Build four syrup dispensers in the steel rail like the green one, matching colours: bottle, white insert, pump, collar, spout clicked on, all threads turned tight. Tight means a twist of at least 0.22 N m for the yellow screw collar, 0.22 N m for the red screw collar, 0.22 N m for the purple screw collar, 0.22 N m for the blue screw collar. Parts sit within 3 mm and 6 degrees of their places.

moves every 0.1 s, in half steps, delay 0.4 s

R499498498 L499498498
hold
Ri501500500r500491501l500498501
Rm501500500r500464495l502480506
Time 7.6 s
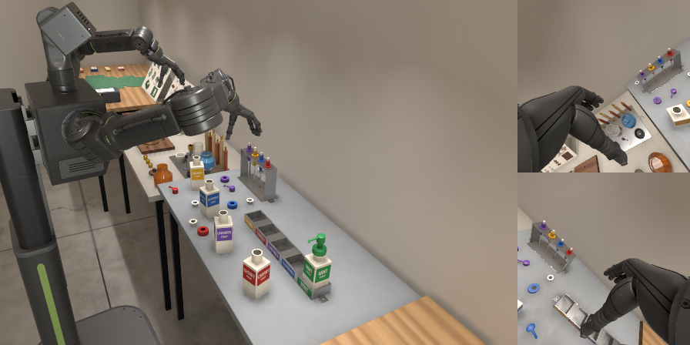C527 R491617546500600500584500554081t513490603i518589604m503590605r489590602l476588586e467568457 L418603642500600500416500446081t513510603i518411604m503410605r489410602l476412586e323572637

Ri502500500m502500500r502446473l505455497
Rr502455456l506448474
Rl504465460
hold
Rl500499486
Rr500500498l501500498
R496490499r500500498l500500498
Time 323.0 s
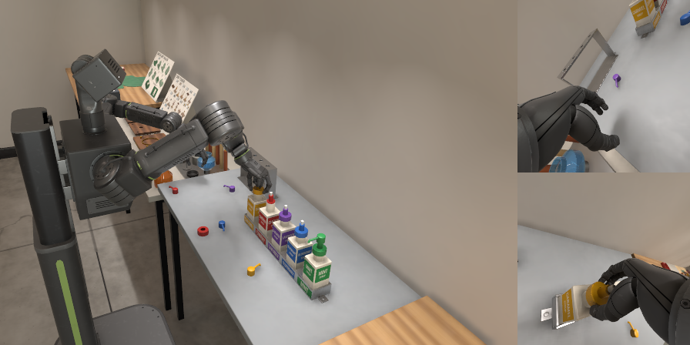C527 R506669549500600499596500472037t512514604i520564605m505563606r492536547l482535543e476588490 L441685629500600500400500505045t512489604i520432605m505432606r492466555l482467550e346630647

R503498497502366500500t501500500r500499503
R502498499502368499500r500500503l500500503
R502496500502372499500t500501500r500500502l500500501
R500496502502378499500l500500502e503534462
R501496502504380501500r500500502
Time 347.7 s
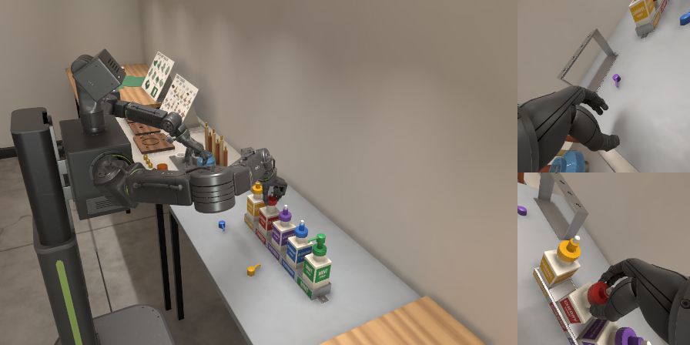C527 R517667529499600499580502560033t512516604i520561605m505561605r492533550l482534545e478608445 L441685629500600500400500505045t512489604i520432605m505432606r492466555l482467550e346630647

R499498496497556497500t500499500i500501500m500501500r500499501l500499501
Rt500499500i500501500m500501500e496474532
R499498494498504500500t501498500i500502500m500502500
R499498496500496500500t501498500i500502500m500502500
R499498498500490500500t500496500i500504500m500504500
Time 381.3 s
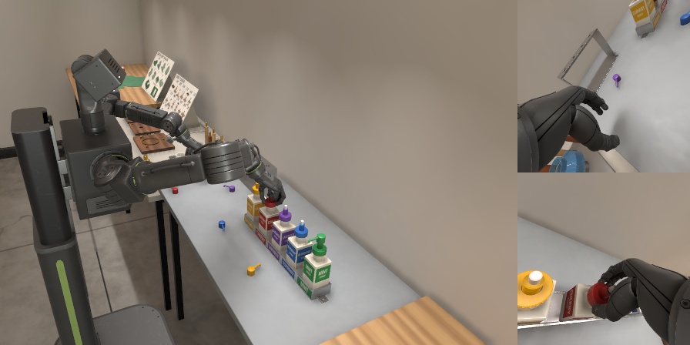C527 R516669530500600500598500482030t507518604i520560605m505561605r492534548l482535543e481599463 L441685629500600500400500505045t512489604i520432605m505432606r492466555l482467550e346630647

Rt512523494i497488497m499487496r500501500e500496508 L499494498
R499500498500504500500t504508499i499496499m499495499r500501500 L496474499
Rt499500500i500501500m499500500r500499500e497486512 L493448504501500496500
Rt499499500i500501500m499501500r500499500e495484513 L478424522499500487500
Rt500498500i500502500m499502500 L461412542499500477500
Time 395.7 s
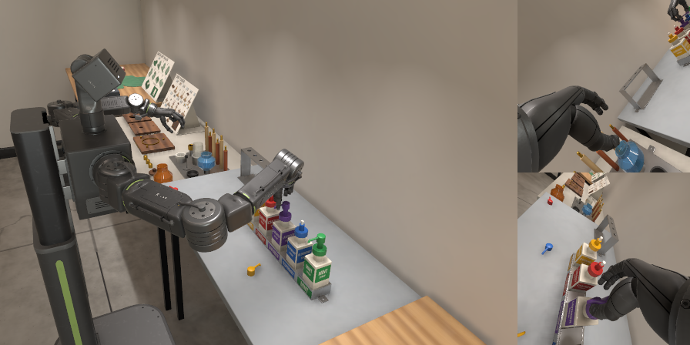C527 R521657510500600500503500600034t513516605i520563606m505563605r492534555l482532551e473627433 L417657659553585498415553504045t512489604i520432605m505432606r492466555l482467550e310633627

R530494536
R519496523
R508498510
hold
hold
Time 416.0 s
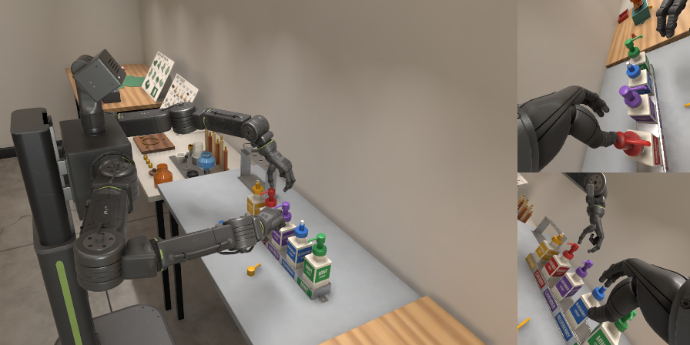C527 R514656471528585545546447572045t513511605i520569605m505568606r492534555l482533550e426627403 L522653527500600500409500542034t512484605i520437605m506437606r492466555l482467550e439616579

L456498494
L438498491
L431498490e486474548
L431500490e485476544
L437506489
L454518493
L476526498
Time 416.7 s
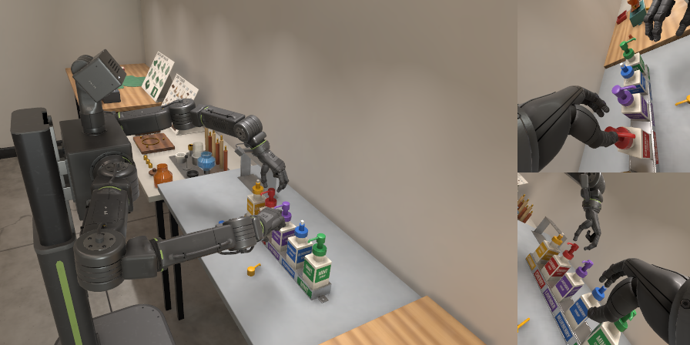C527 R514656472528585545546447572045t513511605i520569605m505568606r492534555l482533550e426627403 L514653526501600500409501542034t512484605i520437605m506437606r492466555l482467550e437614587

L489522504
L494512507
L494502509
L492500508
L494498507
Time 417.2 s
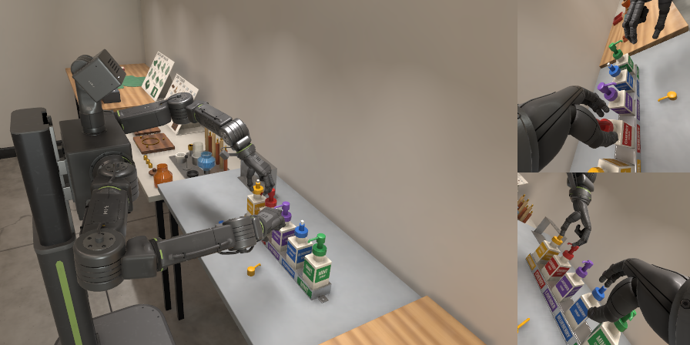C527 R514656471528585545546447572045t513511605i520569605m505568606r492534555l482533550e426627403 L506657524501600500409501542034t512484605i520437605m506437606r492466555l482467550e436612593

L495496503
L498484500
L503472497
L520472501
L540482503
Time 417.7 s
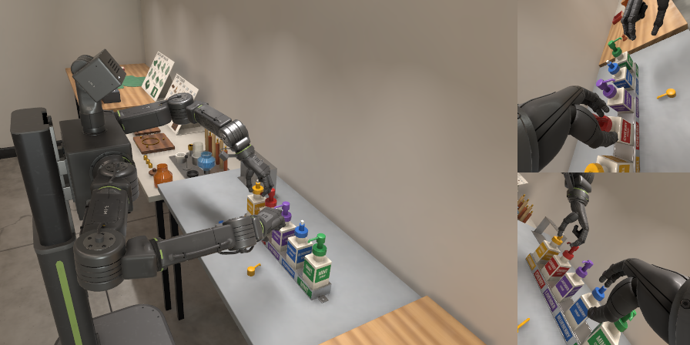C527 R514656471528585545546447572045t513511605i520569605m505568606r492534555l482533550e426627403 L505657526500600500409500542034t512484605i520437605m506437606r492466555l482467550e435613594

L558492508
L566496509
L563496511
L555496509
L535496506
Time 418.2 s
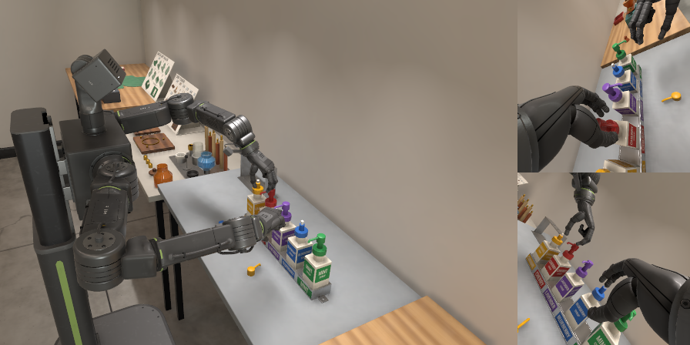C527 R514656471528585545546447572045t513511605i520569605m505568606r492534555l482533550e426627403 L511653526500600500409500542034t512484605i520437605m506437606r492466555l482467550e436613589

hold
hold
hold
hold
L498502501
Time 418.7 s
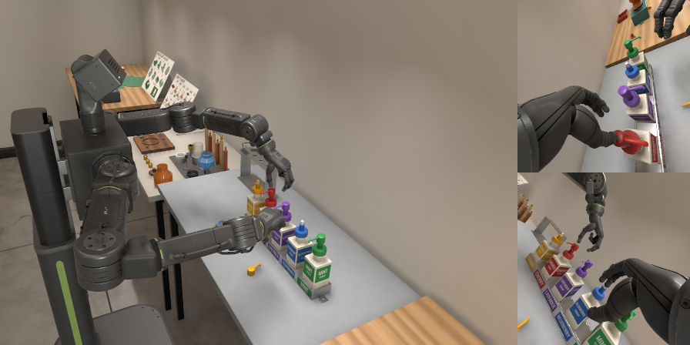C527 R514657471528585545546447572045t513511605i520569605m505568606r492534555l482533550e426627403 L522653527500600500409500542034t512484605i520437605m506437606r492466555l482467550e439616579

L500504502
L498508501
L498510501
L496514501
L496518501
L496520501
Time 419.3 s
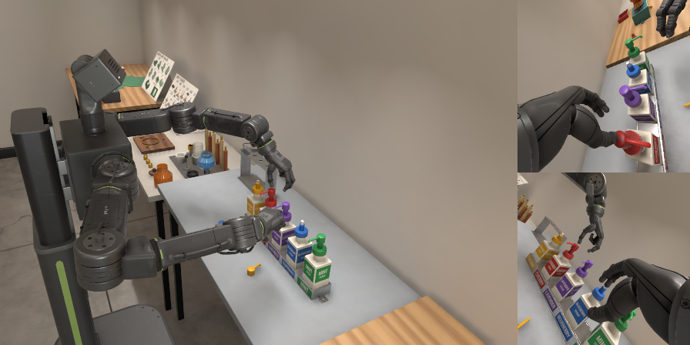C527 R514656471528585545546447572045t513511605i520569605m505568606r492534555l482533550e426627403 L522654527500600500409500542034t512484605i520437605m506437606r492466555l482467550e439616579

L498526501
L500528502
hold
Lt501502501
Lt501503501
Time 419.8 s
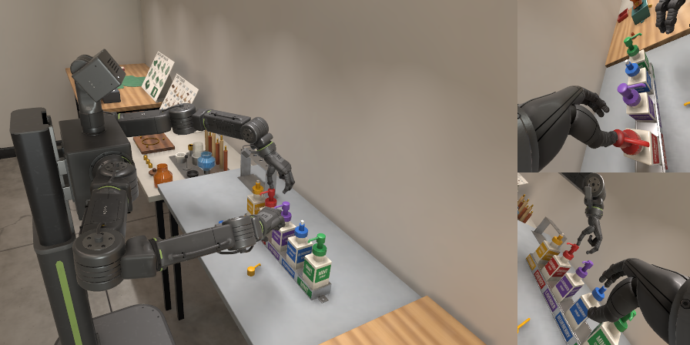C527 R513656471528585545546447572045t513511605i520569605m505568606r492534555l482533550e426627403 L522655527500600500409500542033t512483604i520437605m506437606r492466555l482467550e439618579

hold
Lt501504502
L504524501t502504502
L506526501t502505502
L508528502
L510530502t502505502
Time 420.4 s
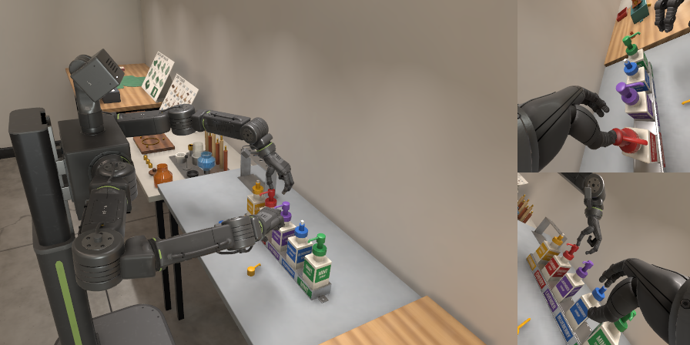C527 R513656471528585545546447572045t513511605i520569605m505568606r492534555l482533550e426627403 L521656527499600500409499542032t512482603i520437605m506437606r492466555l482467550e439618579

hold
L506528501t502505502
L503520503499502498500
L500510502t502504501e499496512
L500498502
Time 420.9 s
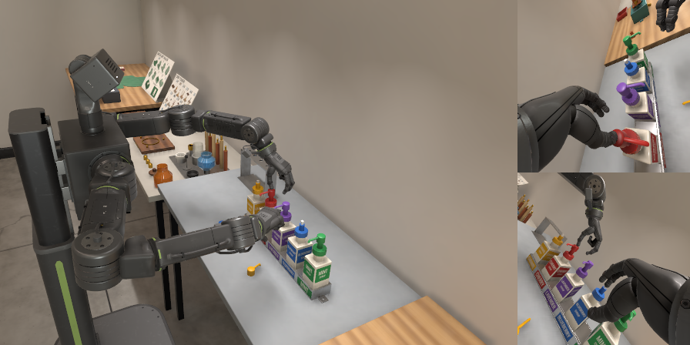C527 R513656471528585545546447571045t513511605i520569605m505568606r492534555l482533550e426627403 L522655527499600500409499542034t513484604i520437605m506437606r492466555l482467550e439618577

L495488503
L479486509
L463490516t500502500
L461504515t499498499
L472520512t498494499i500503500m500504500
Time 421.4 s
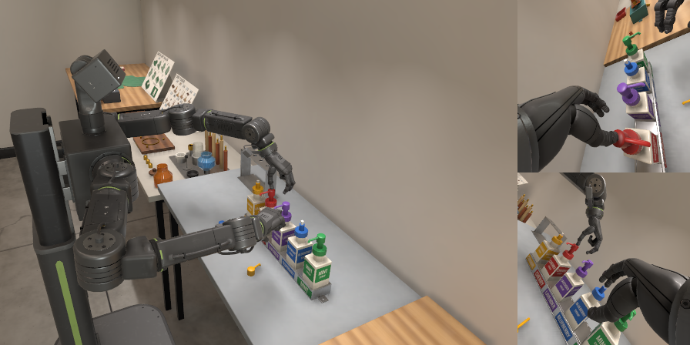C527 R514657471528585545546447572045t513511605i520569605m505568606r492534555l482533550e426628403 L522655527499600500410499543036t514486605i520437605m506437606r492466555l482467550e439617578

L486530505t499492499i500505500m500506500
L494532501i500505500m500506500
L496524501t500495500i500506500m500506500
Lt500496500i500506500m500506500
Lt500501500i500506500m500506500
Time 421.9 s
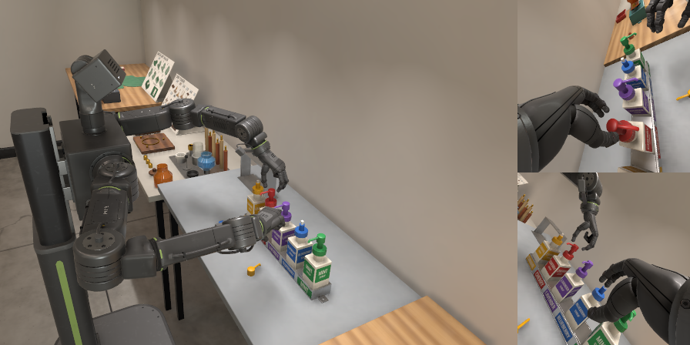C527 R513656472528585545546447572045t513511605i520569605m505568606r492534555l482533550e426627403 L517657530500600500410500543030t513483605i520440605m506440606r492466555l482467550e437616587

Li500506500m500506500
Li500506500m500501499
Li500506500
L498496501t500494499i500501499m499503499
L496494501t500493499i499501499r500500498l500500498
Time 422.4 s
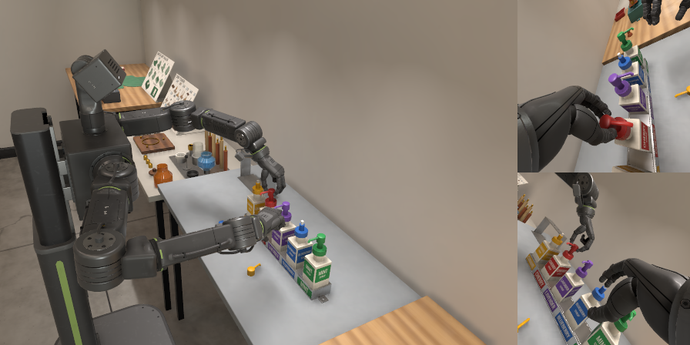C527 R514656471528585545546447572045t513511605i520569605m505568606r492534555l482533550e426627403 L517660530500600500410500543020t513480605i520448606m506448606r492466555l482467550e438618588

L496490501m500504499
L496488499i499502499r500500497
Ll500499498
hold
hold
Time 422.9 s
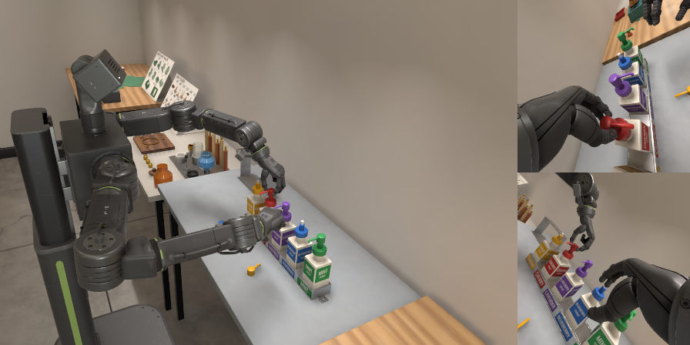C527 R514656471528585545546447572045t513511605i520569605m505568606r492534555l482533550e426627403 L517659530500600500410500543019t513480605i520449606m505449606r492466554l482467549e438617588

hold
L498500501
L498504501t500496499m500503499
Lt500499500i500501500m500501500
Lt500501500i500499500m500499500
Lt500501500i500498500m500499500
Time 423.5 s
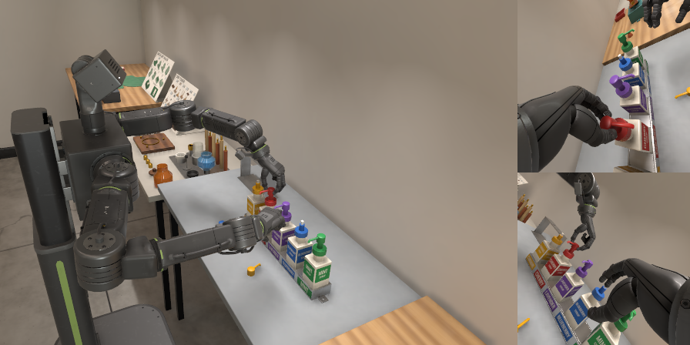C527 R514656471528585545546447572045t513511605i520569605m505568606r492534555l482533550e426627403 L517659530500600500410500543018t513480605i520449605m506449606r492466552l482466547e438617588

L496492501t500499500i500500499m500500499
L493470503t500501500i500499500m500500499
L486446505500498500500t500504500i500497500m500497500
L464440514500492500500t500508499i500488500m500487499r500500501l500500501e485456527
L437454524500486500500t500508500i500487500m500486500r500500502
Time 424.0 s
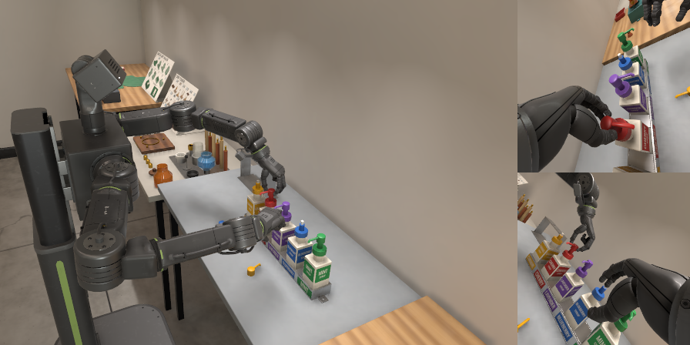C527 R514656471528585545546447572045t513511605i520569605m505568606r492534555l482533550e426627403 L517659530500600500410500543021t513482605i520448605m506447606r492466552l482466547e438617588

L410486534500482500500t500504500m500490500
L394514540500478500500t500499500r500500502l500500501
L389542542500478500500t500498500l500500501
L392560540500478502500l500500501
L399576538500480502500l500500501
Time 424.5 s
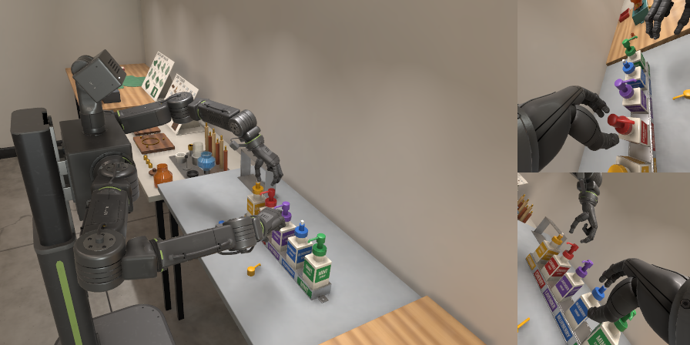C527 R514656471528585545546447571045t513511605i520569605m505568606r492534555l482533550e426627403 L509650533501600500407501537041t513489605i520436605m506435605r492466554l482466548e434609596

L408586534500482502500l500501501e476516548
L416596532501484502500
L428604528501486502500
L442612521500488502500
L455616516500492502500
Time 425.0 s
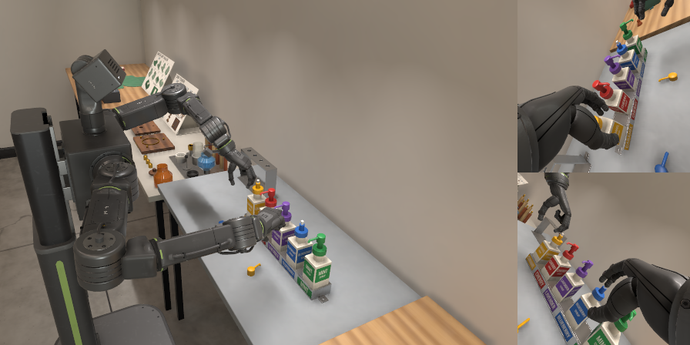C527 R514656471528585545546447572045t513511605i520569605m505568606r492534555l482533550e426627403 L487663541501600500402501522040t513487605i520434605m506434606r492466555l482467549e426609612

L469604509500494500500e505562505
L482584506
L489550502
L496524501
hold
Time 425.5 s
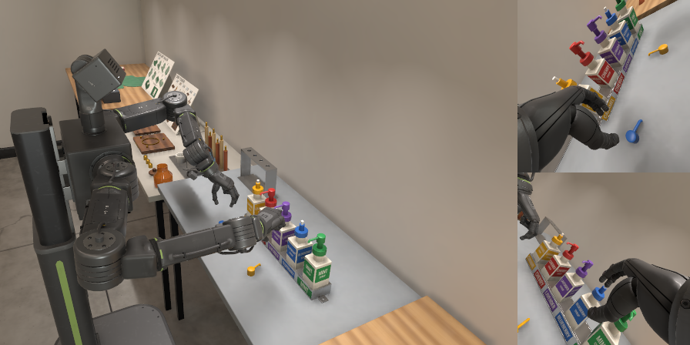C527 R514656472528585545546447572045t513511605i520569605m505568606r492534555l482533550e426627403 L476686546500600500401500514040t513487605i520434605m506434606r492466555l482467550e425621617

L498500501
hold
hold
hold
hold
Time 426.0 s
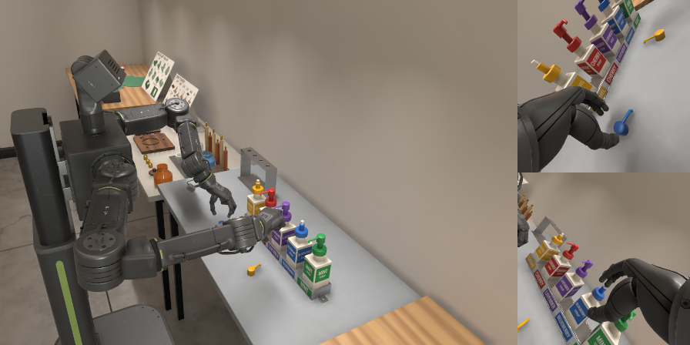C527 R514656471528585545546447572045t513511605i520569605m505568606r492534555l482533550e426628403 L475693546500600500401500513040t513487605i520434605m506434606r492466555l482467550e425625617

L500498502
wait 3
L498516500
L497534497
L497546497
L499546498t500497500i500503500m499503500
L498538500t500495500i500505500m499506500
L498530500t500495500i500505500
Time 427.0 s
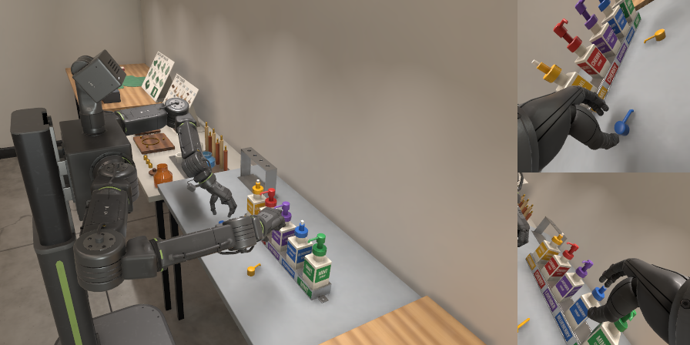C527 R514656471528585545546447572045t513511605i520569605m505568606r492534555l482533550e426628403 L475694546501600500401501513040t513487605i520434605m506434606r492466555l482467550e425627617

L498516501500500500500t500495500i500505500m500506500
L498508501500502500500t500496500i500505500m500506500e503498495
Lt500496500i500505500m500506500
L498498500500500500500t500496500i500505500m500506500
Lt500495500i500505500m500506500
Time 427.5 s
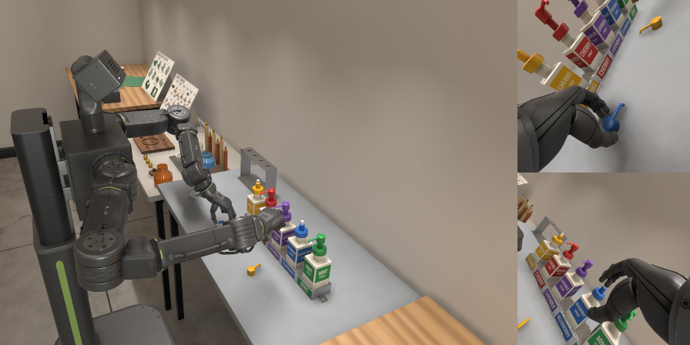C527 R514656471528585545546447572045t513511605i520569605m505568606r492534555l482533550e426628403 L475703545500600500401500513031t513483605i520439605m505439606r492466555l482467550e426633616

Lt500495500i500505500m500506500
Lt499500500i500506500m500501499
Lt500496498i500502499m500503498
Lt500491498i499502499m500504498r500500498l501500499
Lt501491498i499500499m500503499l501500498
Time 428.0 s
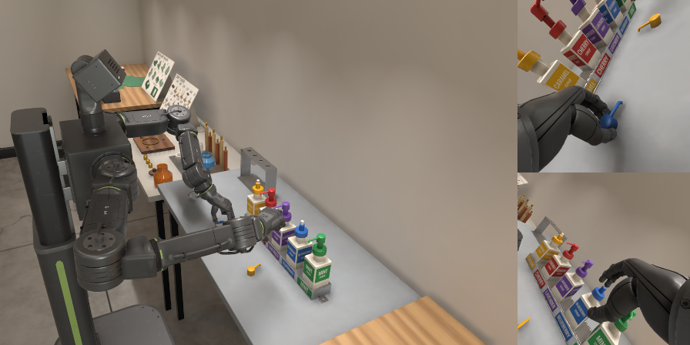C527 R514656471528585545546447572045t513511605i520569605m505568606r492534555l482533550e426627403 L475703545500600500401500514020t513479605i520446606m505447606r492466555l482467550e426632615

Lt501493499r500500497
L498496501t501495499i500502499l500500498
L498476501i500503499
L498452501t500495499r499499499l500499499
L498436501
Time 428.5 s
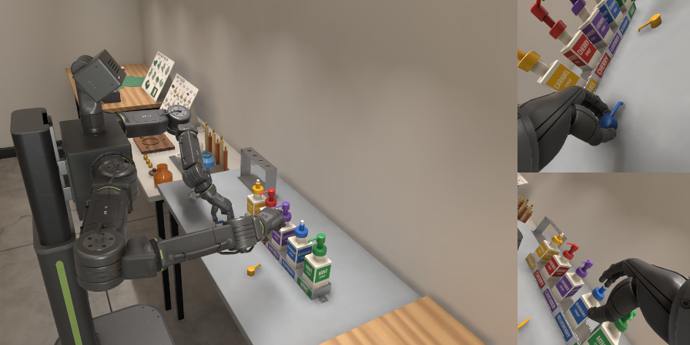C527 R514656471528585545546447572045t513511605i520569605m505568606r492534555l482533550e426627403 L475703545500600500401500513018t513477604i520446605m505447606r492466553l482467548e426632615

L496438501
L496456499
hold
hold
hold
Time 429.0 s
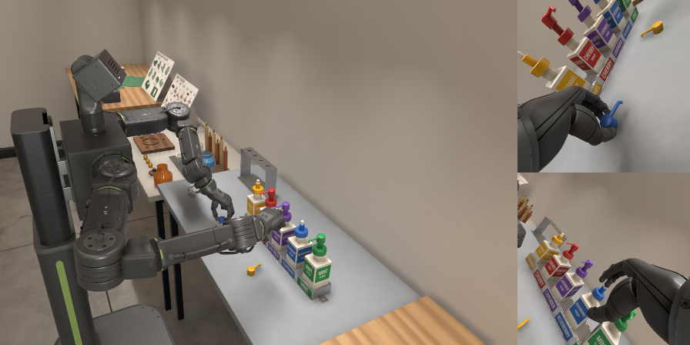C527 R514656471528585545546447572045t513511605i520569605m505568606r492534555l482533550e426627403 L475696545500600500401500513018t513478605i520446605m505447606r491465551l482466547e426626617

L498498501
B500500499
B502496492
B506488478
B511478461
R503502495500500500500 B514471447
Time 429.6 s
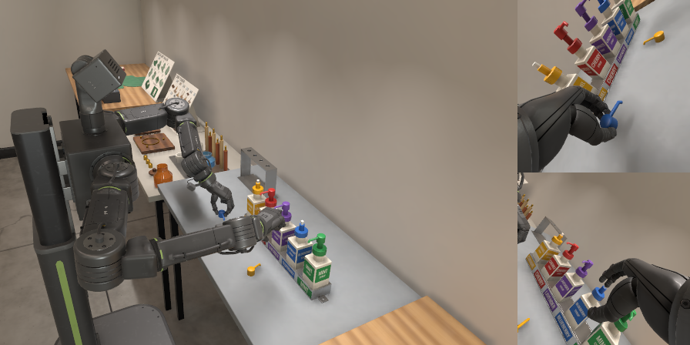C527 R514656471528585545546447572045t513511605i520569605m505568606r492534555l482533550e426627403 L475692545500600500401500513018t513478605i520446605m505447606r491465551l482466547e425625617

B516465436
B518461429
B519459426
R496498501 B518460428
B516463433
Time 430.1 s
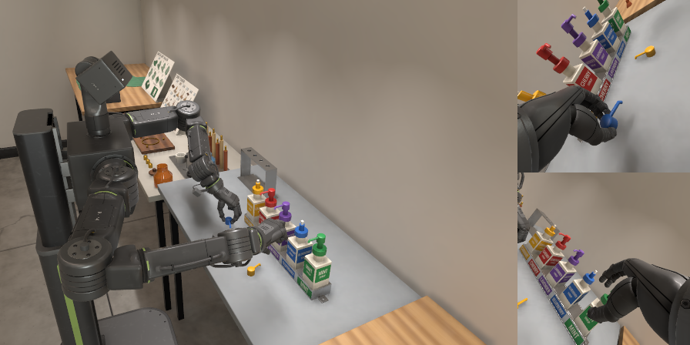C527 R516656449533585541554447566045t513511605i520569605m505568606r492534555l482533550e418627388 L486692527500600500403500525018t513478605i520446605m505447606r491465551l482466547e449625600

B514468442
B512475454
B508483470
B504492486
hold
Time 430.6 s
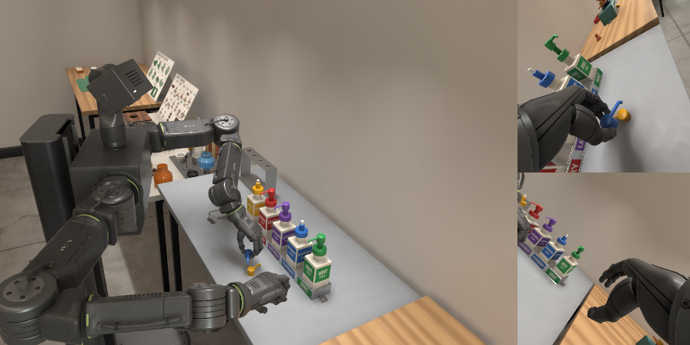C527 R510657399542585531569447550045t513511605i520569605m505568606r492534555l482533550e401627366 L501692482500600500413500549018t513478605i520446605m505447606r491465551l482466547e483625564

hold
hold
hold
hold
hold
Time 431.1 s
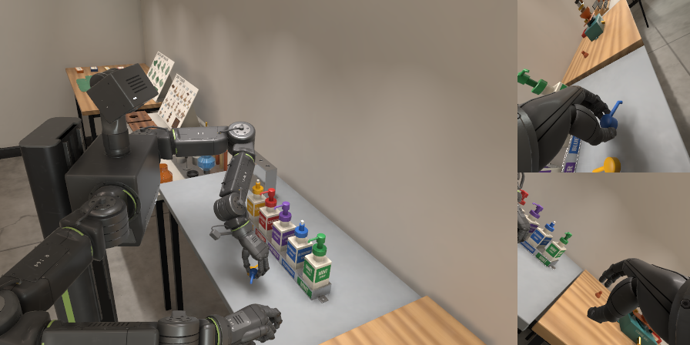C527 R506656386545585528572447545045t513511605i520569605m505568606r492534555l482533550e397627362 L503691469500600500417500555018t513478605i520446605m505447606r491465551l482466547e489625555

hold
hold
hold
hold
L503472505500504500500
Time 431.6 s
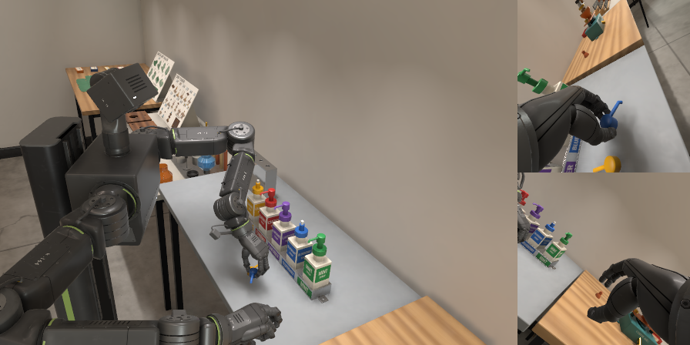C527 R506657386545585528572447545045t513511605i520569605m505568606r492534555l482533550e397627362 L503692469500600500417500555018t513478605i520446605m505447606r491465551l482466547e489625555

L508444508500508500500
L525414516500518500500
L540402524500530500500
L552402533500538500500e476434550
L557410536500542500500e476448550
L559420537498544500500t499494499m500504499r500500499l500500499e480468542
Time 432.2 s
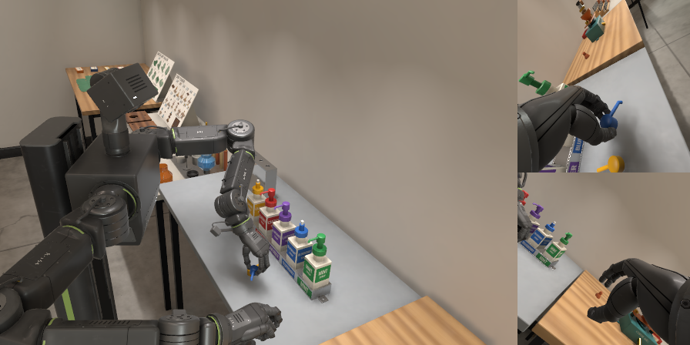C527 R506657386545585528572447545045t513511605i520569605m505568606r492534555l482533550e397627362 L504686470500600500418500557018t513478605i520446605m505447606r491465551l482466547e489620558

L562428535498544500500i499503499e483484537
L562436535498546500500m500504498r500500498
L559442537500546500500
L559448537500546500500t500493498
L559454537500544500500
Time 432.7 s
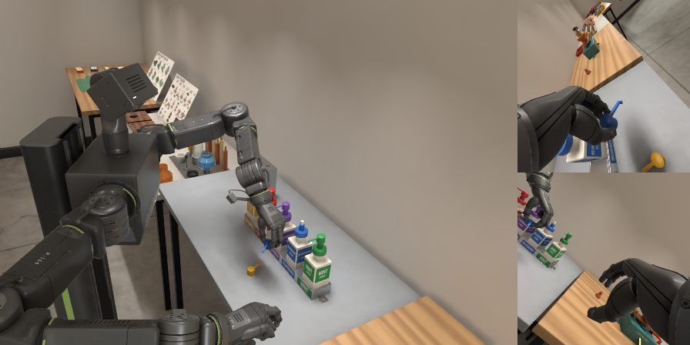C527 R506656386545585528572447545045t513511605i520569605m505568606r492534555l482533550e397627362 L515667476500600500437500578018t513478605i520446605m505447606r491465551l482466546e484610568

L559462537500544498500
L556472534500542498500
L545490527500536498500
L532504520500526500500
L518510512
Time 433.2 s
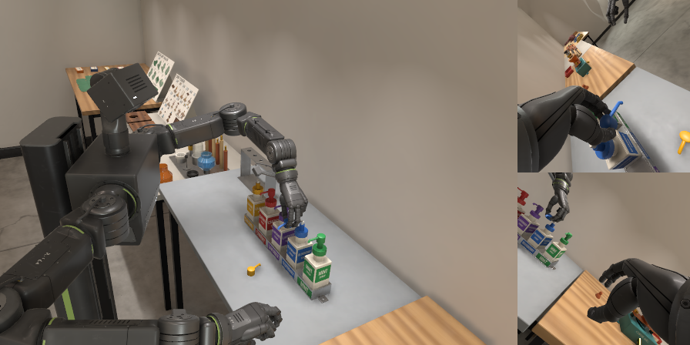C527 R506656386545585528572447545045t513511605i520569605m505568606r492534555l482533550e397627362 L529656484499600500466500594018t512478604i520447605m505448605r491465550l482466545e484614569

L506506508500506500500
hold
hold
hold
L495500505499502498500
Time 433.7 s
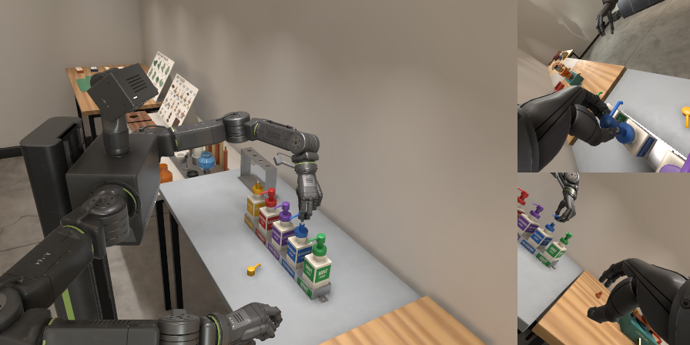C527 R506657386545585528572447545045t513511605i520569605m505568606r492534555l482533550e397627362 L538655488499600500486500599018t512477604i520447605m505448605r491465550l482466545e486619565

L494502509499504498500
L494504509
L496508507
L499508504t501494499m500504499l500500499
L500508500
L500506500
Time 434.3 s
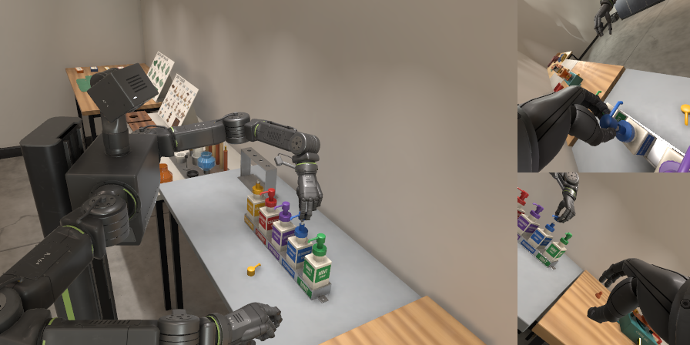C527 R506656386545585528572447545045t513511605i520569605m505568606r492534555l482533550e397627362 L537655489500600500488500599018t512477604i520447605m505448605r491465550l482466545e486619566

L500506500
L500510502
L500512502t500495499i500502500m500503499
L498512501t500498500i500501500m500501500
L500510502500502500500t500501500i500499500m500499500
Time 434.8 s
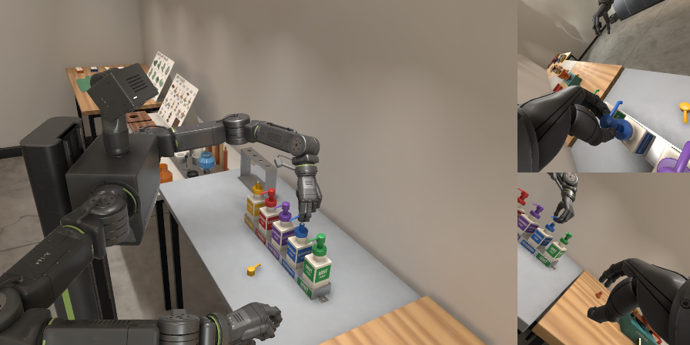C527 R506656386545585528572447545045t513511605i520569605m505568606r492534555l482533550e397627362 L537657489500600500489500599018t513478604i520447605m505448606r491465549l482466545e486620566

Lt500502500i500499500m500498500
Lt500502500i500498500m500497500
L495496503500498500500t500503500i500497500m500497500
L495494503t500505500i500494500m500493500r500500501l500500501
L498484501i500494500m500492500r500501503
